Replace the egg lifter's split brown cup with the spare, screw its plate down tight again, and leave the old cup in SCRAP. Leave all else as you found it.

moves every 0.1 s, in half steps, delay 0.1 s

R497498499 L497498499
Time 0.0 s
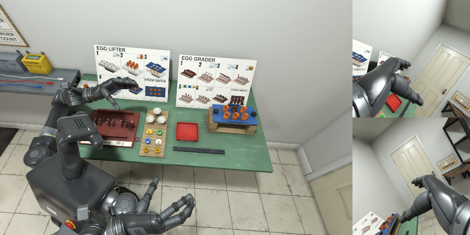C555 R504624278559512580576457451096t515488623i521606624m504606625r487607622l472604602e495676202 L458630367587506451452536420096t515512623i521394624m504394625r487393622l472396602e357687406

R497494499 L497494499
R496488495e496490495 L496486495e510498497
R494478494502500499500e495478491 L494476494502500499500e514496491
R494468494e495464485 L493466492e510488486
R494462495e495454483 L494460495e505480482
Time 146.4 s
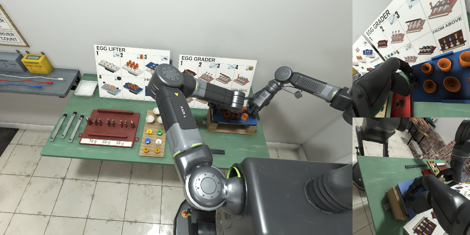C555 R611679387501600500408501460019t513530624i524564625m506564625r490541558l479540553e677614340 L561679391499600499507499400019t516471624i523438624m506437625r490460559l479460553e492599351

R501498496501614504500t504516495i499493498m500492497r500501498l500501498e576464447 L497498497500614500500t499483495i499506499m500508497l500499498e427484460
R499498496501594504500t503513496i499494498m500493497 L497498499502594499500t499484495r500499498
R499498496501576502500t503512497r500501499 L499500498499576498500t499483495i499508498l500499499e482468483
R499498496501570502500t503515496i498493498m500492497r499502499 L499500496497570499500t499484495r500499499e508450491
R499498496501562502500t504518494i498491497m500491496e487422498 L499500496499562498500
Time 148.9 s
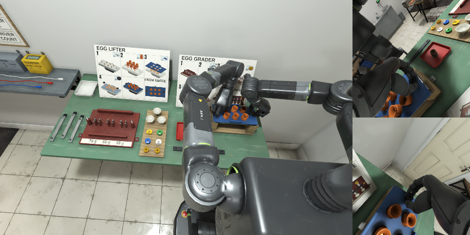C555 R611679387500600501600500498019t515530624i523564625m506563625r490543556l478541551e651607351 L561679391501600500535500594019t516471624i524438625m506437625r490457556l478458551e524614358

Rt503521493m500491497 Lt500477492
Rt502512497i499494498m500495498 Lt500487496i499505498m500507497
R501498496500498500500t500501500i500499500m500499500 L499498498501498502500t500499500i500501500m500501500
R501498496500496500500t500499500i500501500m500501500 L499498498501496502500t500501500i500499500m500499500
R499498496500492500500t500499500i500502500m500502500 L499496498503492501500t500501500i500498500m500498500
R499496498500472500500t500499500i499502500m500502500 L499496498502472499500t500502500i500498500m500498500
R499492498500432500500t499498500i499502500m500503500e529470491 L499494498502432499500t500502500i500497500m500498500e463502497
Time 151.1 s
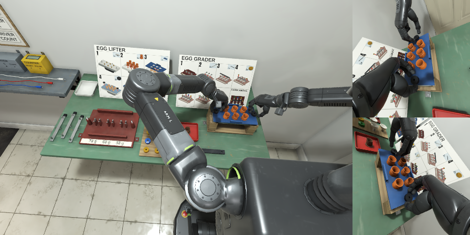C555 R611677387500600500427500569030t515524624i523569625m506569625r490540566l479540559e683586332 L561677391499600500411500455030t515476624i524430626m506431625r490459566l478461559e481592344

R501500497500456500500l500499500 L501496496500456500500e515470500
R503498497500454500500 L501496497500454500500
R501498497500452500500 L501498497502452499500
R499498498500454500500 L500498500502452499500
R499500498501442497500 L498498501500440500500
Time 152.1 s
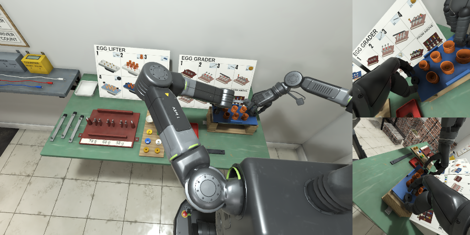C555 R612677387500600500405500469030t515525624i523569625m506569625r490540566l478539559e680612339 L561677391500600500497500400030t515476624i524430626m506431625r490460566l478461559e490595349

R499502496501382497500 L499502496500382500500
R499504498501382496500e389502541 L501504496499384503500e593528529
R499506498501382496500 L500508494498382501500
R499508498503384495500e407492523 L501508496498384501500e578540513
R499506498503400495500e433492513 L499508496498400501500e559536509
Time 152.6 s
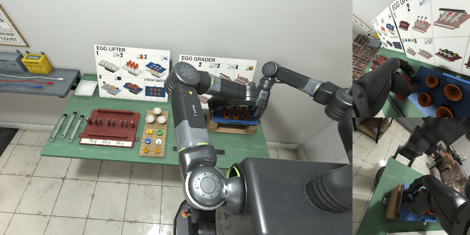C555 R611678387498600500486500401030t515525624i523569625m506569625r490540566l478539559e651614351 L561678391501600501589500454030t515476624i524430626m506431625r490460566l478461559e515603358

R500502500501440496500 L501504496499442503500
hold
R501498497 L501498496500498500500
hold
R501498497502500499500
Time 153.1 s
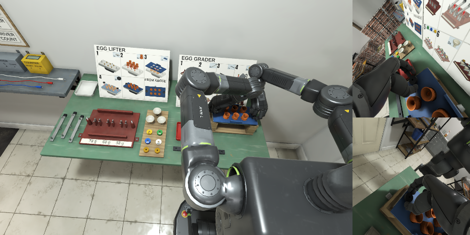C555 R611679387499600500522500402030t515524624i523569625m506569625r490540566l478539559e646614351 L561679390500600500599500488030t515476624i524430626m506431625r490460566l478461560e520606358

hold
hold
R500496500500502500500t500501500m500499500 L500498500500502500500t500499500i499503500m500501500
R500496500500504500500t500505500i500496500m500495500 L500496500500504500500t500495500i499506500m500505500
R499496498500506500500 L499496498500506500500i500506500
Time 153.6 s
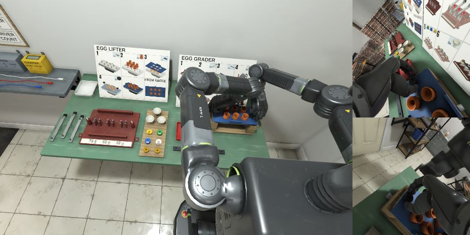C555 R611679387500600500522500402030t515524624i523569625m506569625r490540566l478539559e647614351 L561679391500600500599500488030t515476624i524431626m506431625r490460566l478461559e520606358

R499498498502506499500t500505500i500496500m500495500 L499498498500506500500t500496500m500505500
R501498496502506499500t500501500m501500500 L499498498502508499500t500494499i500504499m500502499
R501498496500516500500t501515495i499494498m500494497r500501499l500501499 L499498496502516499500t502481494i498509497m499508496r500500497l501500498
R499498498501556502500t503530489i499488496m499487494r500500497l501501498e528506495 L499498498500554500500t503470488i498514495m499513494
R499500498501598502500t504533486i498487495m499485493l501501497 L497498499500596500500t502475491i498511496m500511495r500500497l501500497
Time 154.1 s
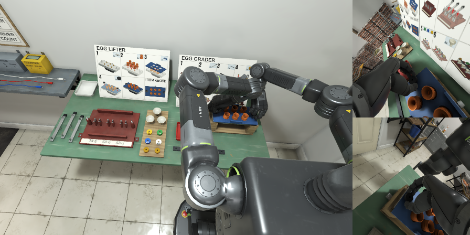C555 R611679387500600501514501401022t515527625i523564625m507564625r490540566l478539559e648614351 L561679391500600501598500480020t515471624i524438625m506435625r490460566l479461559e519605358

R501498496501620502500t504529489i498488496m499486494r500500497e588506479 L497498499500620500500i498512496m500512496r500500497e426464484
R501498496499626503500i498488496r500500497l501500498 L497498499500626500500r500500497l501500498
R499498496499628503500t504531487i498487495m500485493r500500497l500500498e612496456 L497498499501628502500t500478492i499510496m500510496r500500497l500500498e405468471
R499498498499626503500t504529488i499488496m500486494r500500497l500500498 L497498499500626500500t499480493i499509497m500508497r500500497l500500498
R499498498501624502500t504527490i499489497m500487495r500501497l500500498e603480440 L497498499500626500500t498483495i499507498m500507498l500500498e403482459
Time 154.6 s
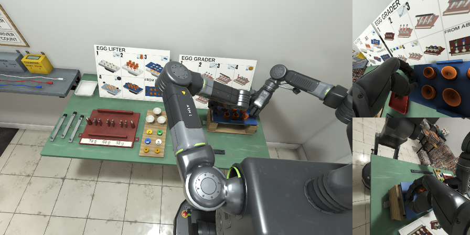C555 R611679387501600501419501442019t514530624i523563624m506564624r490540561l479540555e675614342 L562679391500600500528500404018t517471624i523439625m506437625r490460561l479460555e496596352

R499498498501620502500t503524491i499490497m499488495r500501497l500501498 L497498497500622500500t498485496i499506499m500506498r500499497l500499498
R499496498501604504500t503523492i498491497l500501498e561460454 L497498499502604499500t498486496i499505499m500505498l500499498e441482466
R499498498501586504500t503521492m500489495r500501498l500501498 L496500499499586498500t498488496l500499498
R499498498501574502500t503520494i499492498m500489496 L497502499498574501500t497490497i499505498m500504498r500499499e496460487
R497498499501566502500t502517495i499493498m500491497r500501499l500501499e498428492 L497502497498566501500t497491497i500504498l500499499e526442496
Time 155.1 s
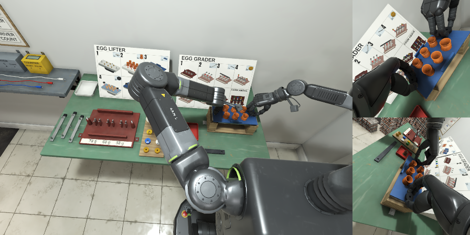C555 R611679387500600500402500522019t515530624i523564625m506564625r490541557l478541552e688607333 L562679390499600500447499415019t516471624i524438625m506436625r490459557l478459552e484593345

R497496499501552502500t502519494i499492498m500490496r500501499 L496500499499552498500t498489497i499505498m500505498r499499499
R499496498500540500500e472430505 L496500501501540497500t500485495i499507498m499508497r499499499e506488500
R499498496500536500500t501513496i499495498m500493497r500501499e473448507 L499500503502536499500t501479493i498510497m499511496r500499499
R499498496500534500500e486472502 L498498501500536500500t501477492i498511497m499512496r500499499e455572497
R497498497498534501500m499492497e504504499 L498498501500534500500m500511496
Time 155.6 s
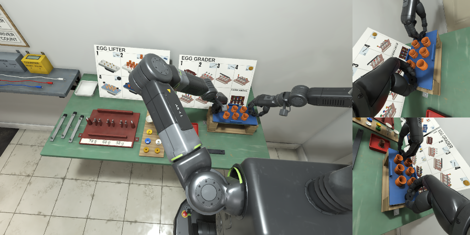C555 R611679387500600501422499562020t515530624i524564625m507565625r490542556l478542551e684590333 L562679390499600501415500447019t515471624i524439625m506436624r490458556l478458551e486587345

R499498496498536501500t503515495i499493498m499490496e512528498 L496498501499534498500i499510497m500510496
R499498496500540500500t504522492i499490497m499487495e523546495 L498498501500540500500t499480493i499509497
R499498496500556500500t505527490i498488497m500485494e521574500 L497498499500556500500t499481494i499508497m500509497
R499498498500574500500t505529488i498486495m500484492e509576508 L499498498500574500500t499484495i498507498m500508497
R499498498501588502500t505530488i498485495m500482492 L498500501497586499500t499485495i499506498m500507497
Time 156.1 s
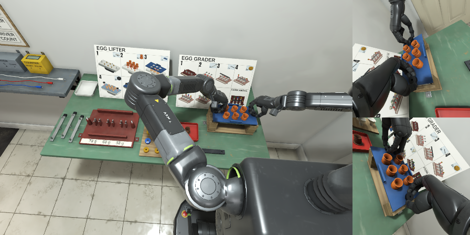C555 R611679387500600500448500585019t514530623i524564624m506565625r490543556l478542551e688598332 L561679391499600501402499480018t515471624i524439625m506436625r490457556l478458551e480603345

R499498498500604500500t504528489i498486495m499483493 L498500501498604501500t499486496
R499498498498618501500t504527490i498487496m499484494e425522555 L500498500498618501500t498487496i499506498m500506498e591538543
R499498498498626501500t503525491i497488496m499485494 L500498500498624501500t498486496m500507498
R501498497500630500500t503523492i498490497m500487495e396510556 L502498499498628501500t499484495i498507498m500508497e628512541
R501498497499630498500t503521493i498491497m500489496 L501500497498628501500
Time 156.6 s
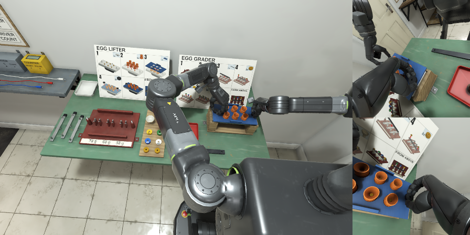C555 R611679387498600501547500588019t515530624i523563625m506564625r490543556l478542551e671609344 L561679391500600501432499574019t515471624i524438625m507435625r490457556l478458551e502615355

R501498497497626499500t503519494i499493498m499490496e399504538 L501498497498628501500i499507498e624500522
R501500496496626501500t503517495e405488530 L503498497499628503500
R501498496498618501500t503516495i499494498m499491496 L503498497499618503500
R500498494497576499500e455504510 L503498495499574503500
Rt502518495i499493498
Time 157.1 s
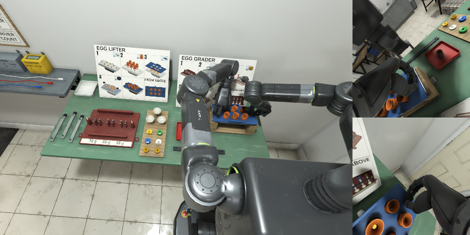C555 R611679387499600502599501511020t515529624i523563625m506564625r490543556l478542551e653609350 L561679391501600500524500597019t515471624i524439625m507436625r490457556l478458551e523614358

Rt501517495i499493498
Rt501515496i499494498m500492497
hold
Rt501518495i498493498m500491497
Rt501519494 Lt500484496i499506498m499507498
Rt500509498i499496499m500495498 Lt500493498i499503499m500504499
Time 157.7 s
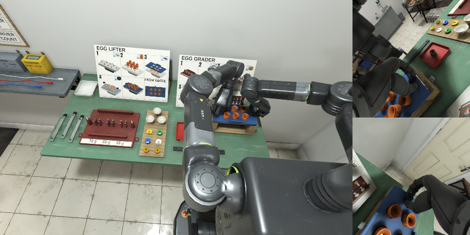C555 R611679387500600501600500498020t516529624i523564625m506564625r490543556l478542551e651609351 L561679391500600500535500594019t515471624i524439625m507436625r490457556l478458551e524614358

R499498498500498500500t500499500i501500500m500500499 L503498495500498500500t500501500i500499500m501500500
R501498497500494500500i501501500m500501500 L503498495500494500500m500499500
R499498496500492500500t500498500i500502500m500502500 L501498496500490500500t500501500i500498500m500498500
R501496497500464500500t500498500i500502500m500502500 L501496497502464499500t499501500i500498500m500497500
R501492497500424500500t500497500i500503500m500503500 L499492498502424499500t499502500i500497500m500496500e458502499
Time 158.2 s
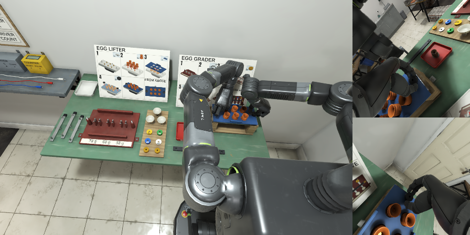C555 R611679387500600500600500503024t516527624i524566625m506566625r490543556l478542551e651608351 L561679391500600500530500595023t516474624i524437625m507434625r490457556l478458551e524614358

R501490497502396499500i500502500 L499490496500396500500t499502500i500497500m500498500e431498494
R499488498502384499500t500498500i500500499r500500501 L499488496500384500500
R499490498502384499500i499500500m500501500r500497503l500500503e578464467 L499490498500382500500i500497500r500501502l500501501
R499492498500384500500t499500500i500501500r500498506l501498505e584472461 L499492498502384499500r500500503l501502502e387496473
R499494496500384500500i500502501r500499504l501497504e588480453 L499494498501384497500r500501504l501503503e389488466
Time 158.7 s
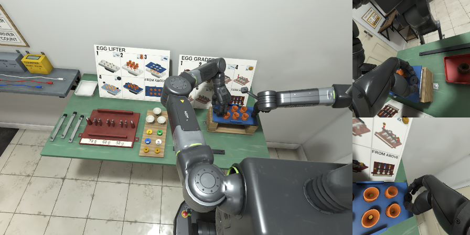C555 R611678387500600501557500582029t516524624i523568625m506569625r490541558l478542553e665601346 L561678391499600500442499582029t515476624i524432625m507431625r490458557l478459552e506614356

R501494497502384499500r500500503l501498504 L499494498501382497500m500499500r500502507l501501505
R501498497502388499500r500500502l500500503e576492449 L499498498501386497500e409474457
R504498499500396500500 L501496497501394497500i499499500r500501505l500500503
R502498499501408502500r500500502l500500502e532474469 L501496497502408499500l500500502
R503496501501426502500r500500502e509462482 L499498498502426499500l500500502
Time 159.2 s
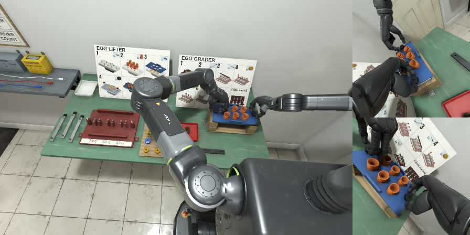C555 R611677386501600500457500591030t515524624i524569625m506569625r490540563l478540558e686595333 L561677391499600500400499491030t515476624i524431625m507431625r490460565l479461558e480606345

R501496502501446502500r500500502 L499498498502444499500r500500501
R501498502501454502500r500500502 L499498498501452497500l500500501e506442494
R500498500501456502500e496488499 L501498497502454499500e527422500
R501496502502456499500e510522499 L501498497500454500500
R502498499502456499500 L501496496500456500500e540434502
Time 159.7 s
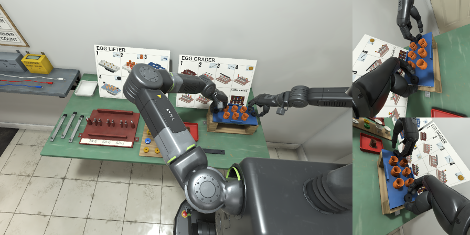C555 R611677387500600500423500564030t515524624i524569625m506569625r490540566l479539559e686591331 L561677391500600501414500449030t515476624i523431625m507431625r490460566l478461559e483589344

R503498497500456500500e526566496 L501496496500458500500e519470500
R501498497500458500500 L501498497500458500500e492514500
R499498498500458500500 L498498501500456500500
R497498499502458499500 L496498501502456499500
R497498499502444499500 L498496501502444499500
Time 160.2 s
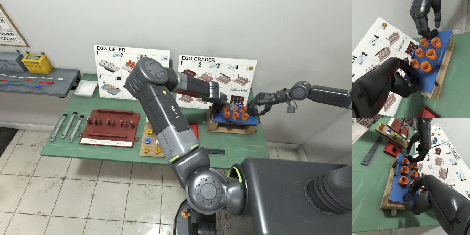C555 R611677387500600500406499535030t515524624i524569625m506569625r490540566l479539559e689603331 L561677391499600500436499423030t515476624i523431625m507431625r490460566l478461559e484588344

R499500498501422497500e469546529 L499498498500422500500
R499500498499402498500 L502498499499402498500
R499498498500392500500e426530553 L502498499502392499500e568512537
R499498498500386500500 L502496499502386499500
R499498498502382499500e396510556 L501498497500382500500e600508538
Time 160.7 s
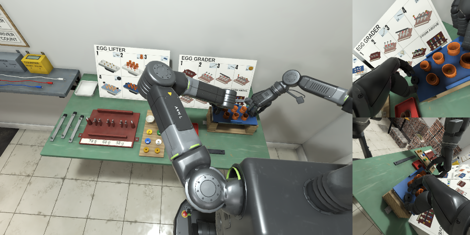C555 R611677387499600500413499451030t515524624i524569625m506569625r490540566l479539559e676614341 L561677391501600500517500401030t515476624i523431625m507431625r490460566l478461559e495595351

R499502498501382497500 L499502496500382500500
R499504498503384495500 L499504496501384502500
R499508496503384495500e395500533 L500508494498384501500e586540519
R499508498503382495500e405490524 L500510494498382501500e579542513
R500504500501400496500e427488515 L501508496498400501500e560538510
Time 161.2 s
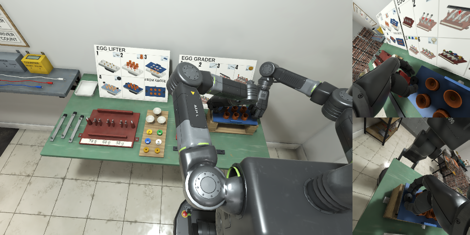C555 R611679387498600500486500401030t515524624i524569625m506569625r490540566l479539559e656615350 L561678391500600501589500454030t515476624i523431625m507431625r490460566l478461559e512600357

R500502500501440496500 L501504496498442501500
hold
hold
hold
hold
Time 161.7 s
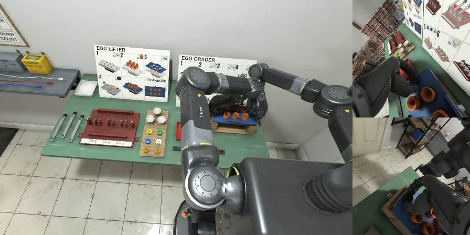C555 R611679387500600500522500402030t515524624i524569625m506569625r490540566l479539559e646614351 L561679391500600500599500488030t515476624i523431625m507431625r490460566l478461559e520605358

hold
hold
L500500500
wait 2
R502498499
hold
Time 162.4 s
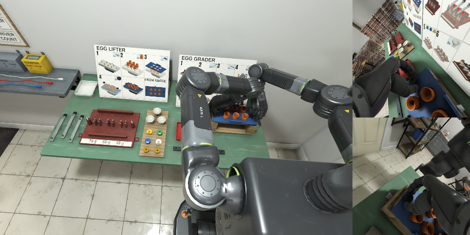C555 R611679387500600500522500402030t515524624i524569625m506569625r490540566l479539559e646614352 L561679391500600500599500488030t515476624i523431625m507431625r490460566l478461559e520605358

R499498498t500502500i500498500m500499500 Lt500499500i500501500m499501500
R499498496500502500500t500505500i500495500m500496500 L499496496t500495500i500504500m499504500
R499498496500504500500t500505500 L499496496500504500500
R499498496500504500500t500505500i500495500m500496500 Lt500496500i500504500m500504500
R499498496500504500500t501508498i499497499m500498499 L499496498500506500500i500501500m500501500
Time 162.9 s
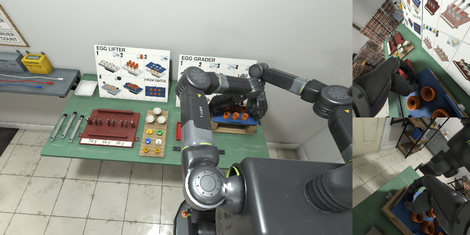C555 R611679387500600500520500402023t515527625i524565625m506565625r490540566l479539559e646614351 L561679391500600500599500486024t515473624i523434625m506434625r490460566l478461559e520605358

R499498496501506502500t502522493i498491497m500492497r500500498l500500498 L499498498500506500500t502483495i499507498m500506497r500499498l501500499
R501498496501512502500t503532487i498486495m499487494r500500497l501500497 L499498498502512499500t504469487i498514495m500513494r500500497l501500497
R501498496500546500500t503529488i498487495m499488495 L497498499502546499500t504464483i498518493m499516492
R501498496500590500500t504529489i498486495m500488495r500500497l501501498e553510489 L497496499500590500500t504467485i498517494m499514494r500500497e454468494
R501498496500618500500t504527490i498487496m500489496r500500497l500500498 L496496499501618502500t504467485i498518494m500515494r500500497l501499498
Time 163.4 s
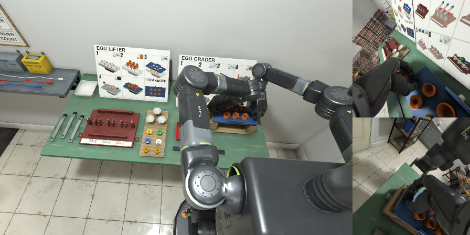C555 R611680387500600501488501401019t514530624i523564625m506563624r491540563l479540556e652615350 L562679391500600500589500455018t516469624i524436625m505437624r490460563l479461556e515602357

R501496496499628503500t504526491m500490496l500500498e605504467 L496496499501626502500t503469487i498516495m501513495l501499498e416460478
R501498496499630503500t504523492i499489497m500491497r500500497l500500498 L497496499500628500500t502471488i498515495m500512495r500500497l500499498
R499498498499628503500t504521493i499491497m500493497l500501498e615492447 L499496498500626500500t501475490i497512496m499510496l500500498e402478468
R499498498501624502500t505518495i499492498m500494498r500501497l500501498 L499496498500624500500t500479493i497510497m500508497r500499497l500500498
R499498496501622504500t504515496i499493498m499495498l500501498e593474441 L499498498500622500500t500483495i498508498m501506498l500499498e411482459
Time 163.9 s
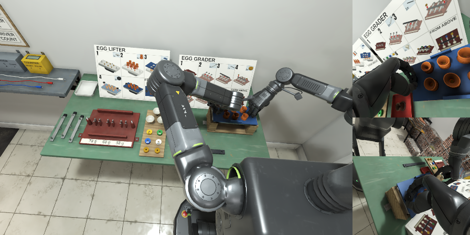C555 R611680387501600500410501456019t514530624i524564625m506564625r491540559l479540553e674615342 L561679391499600500512500401018t516469624i524436625m505437624r490460559l479460553e497596352

R499496496501612504500t503514496r499501498 L499498496500612500500t500485495r500499498
R499496496499594504500m500495498r499501499l500501499 L499498496499594498500t500486496i499508498m500505498l500499499
R499498498501582502500t503515496l500501499e519440479 L500500494497584499500m500506498r499499499l500499499e498458486
R499498496501570502500t503517495i498492498m500494498r500502499e498420492 L500500494499570498500t500483495i498510497m500508497e528438495
R499496496501554502500 L499498496499554498500t501481494i498511497m500509497r500499499e529454499
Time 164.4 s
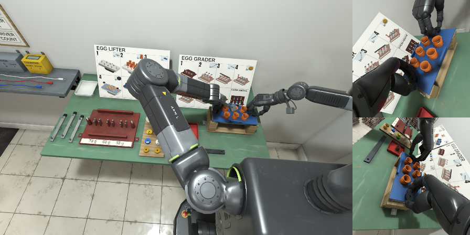C555 R612680387501600500408501540020t515529624i524564625m506564625r490542557l478542551e689605332 L561679391499600499432499427020t515470624i524435625m506436625r490458557l478458551e484590345

R499496496501540502500 L499498498500540500500t502480493i498511496r500499499
R497498497501536502500i499491497m500493497e484464503 L500500500500536500500e473542500
R497498497500536500500t503514496i499492497m500494498e494486502 L501498497502536499500e453574498
R497498497500534500500t503512497i499493498m500495498e508512498 L499498498499536498500
R497498497500536500500t503514496i499492498m500494498e514532498 L499498498500536500500t503477492m500509497r500499500e470574497
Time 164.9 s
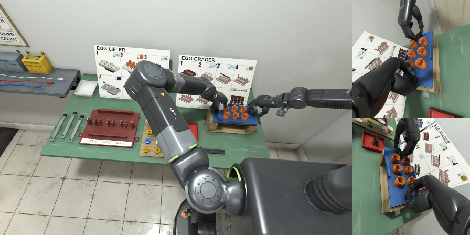C555 R611680387500600501428500569020t514529624i524564625m506564625r490543556l478542551e686593332 L561679391500600500411500455019t514470624i523436625m506437624r490458556l478458551e483591345

R499498496498542501500t504519494i499491497m500493497e518548496 L499498498500542500500i499511497
R499498496498558501500t504520494m500492497e516570499 L499498498500560500500
R499498498501574502500t504519494 L499498496500574500500m500509496
R499498498501590502500e478556524 L499498496500588500500t501478492e537552524
R497498499500606500500i498490497 L499498496500606500500t501479493i498510497m500508497
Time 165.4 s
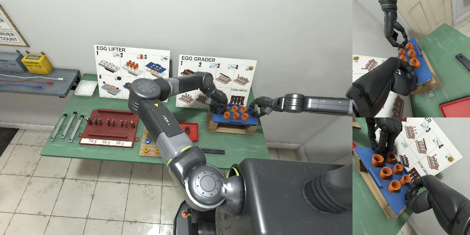C555 R612680387499600501469499595019t514530624i524564625m506564625r490543556l478542551e689605332 L561679391499600500400499502019t515470624i524436625m506437625r490457556l478458551e480609346

R497498499498620501500e421528556 L499498498500620500500t501481494e597530547
R499498498500626500500 L499498498500626500500
R499498498500628500500e396514556 L499498498500626500500t501482494i498510497m500508497e626506542
R499498498497628499500e395514548 L499498498499626503500
R499498498497628499500e396494541 L499498498501626504500i498509497m500507497
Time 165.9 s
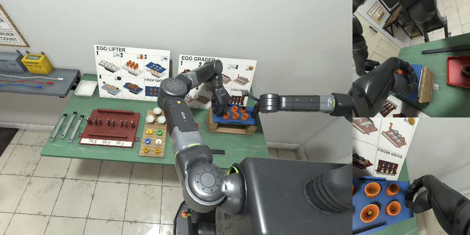C555 R611680387499600501575500566019t515529624i524564625m506563625r490543556l478542551e666612346 L561679391501600500463500593019t515470624i524436625m506436625r490457556l478458551e509615357

R501498496497628499500e401470531 L499498498501626504500e604498511
R501496496497614499500e421480521 L499498498501614504500
R501496496498570501500t504520493 L499496498501570504500t502479493i498510497m500507497
hold
Rt504519494m499493497
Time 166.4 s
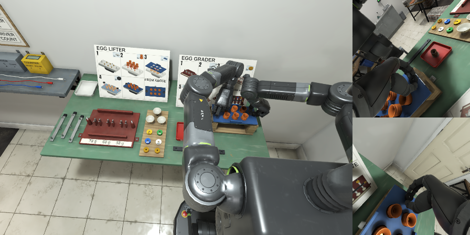C555 R611680387499600501600501498019t516529624i524564625m506563625r490543556l478542551e651609351 L561679391500600500535500594019t515470624i524436625m506437624r490457556l478458551e524614358

Rt503518494 Lt501478492i498511496m500508497
Rt502518495i498491498m500494498 Lt501480493i498510497
Rt501508498i499496499m500498499 Lt501491498i499505499m500503499
R501498496499498498500t499500500i501500500m501500500 L497496499500498500500t500501500i500499500m500499500
R501498497500494500500t500499500i500501500m500501500 L497496499500494500500t500501500
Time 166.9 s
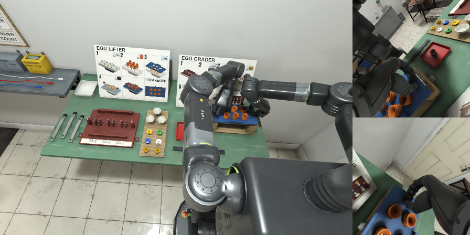C555 R611680387499600501600501498020t516528624i524564625m506563624r490543556l478542551e651610351 L561679391500600500535500594020t515471624i523435625m506436624r490457556l478458551e524614358

R499496498500490500500t500499500i500502500m500502500 L497498499500490500500t500502500i500498500m500499500
R499494498500460500500t500499500i500502500m500503500 L499496498502460499500t500502500i500498500m500498500
R499492498500420500500t500498500i500503500m500504500e537468490 L499492498502420499500t501502500i500497500m500497500e453506498
R499490498500394500500e557456482 L497490497502394499500i500498500e425504496
R499488496501386497500t499498500r500499502l500499501e569460474 L499488496500386500500t500502500i500499500r500501502l500501501e408500489
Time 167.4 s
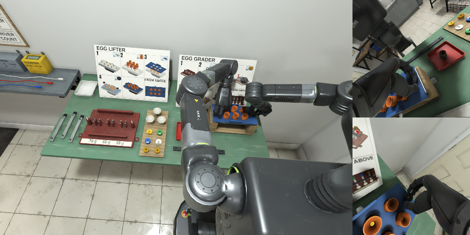C555 R611679387499600501593501537027t516526625i524568625m506567624r490543556l478542551e655606350 L561679391499600501497499600027t515474624i524432625m506433625r490457556l478458551e520615358

R499490496501384497500m500502501r500497503l500500503e580468467 L499490496499384498500r500500504l500500503e393498479
R501492496500386500500i500501500r500498506l500499504e586476460 L501492497501384497500m500499500r500501504l500501503e386492471
R501494497500386500500r500499504l501498506e590482453 L501494497501384497500l501502506e388488464
R501496497500384500500 L501496497501382497500r500503504
R501498497502388499500r500500502l500499502e576490449 L501496497501388497500r500502504l500500503e411474459
